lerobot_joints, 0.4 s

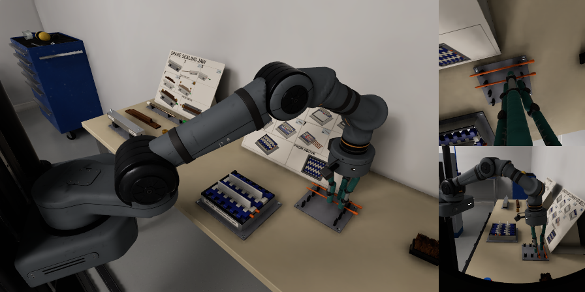R joints 28 -24 59 60 -15 66 -75, 712 -90 41, 10 4 -99, 79 -61 5, 24. Torso joints 778. Base. Camera 188 -461 589, 31 78 -55, 93 -38 -1
{"j1.pos": 27.6, "j2.pos": -24.4, "j3.pos": 58.7, "j4.pos": 59.7, "j5.pos": -15.2, "j6.pos": 66.0, "j7.pos": -75.4, "grip.pos": 18, "t1.pos": 777.6, "forward.pos": 0.0, "left.pos": 0.0, "turn_left.pos": 0.0}

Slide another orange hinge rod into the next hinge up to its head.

{"j1.pos": 27.9, "j2.pos": -24.6, "j3.pos": 59.7, "j4.pos": 60.2, "j5.pos": -14.5, "j6.pos": 64.1, "j7.pos": -74.9, "grip.pos": 18, "t1.pos": 777.7, "forward.pos": 0.0, "left.pos": 0.1, "turn_left.pos": 0.0}
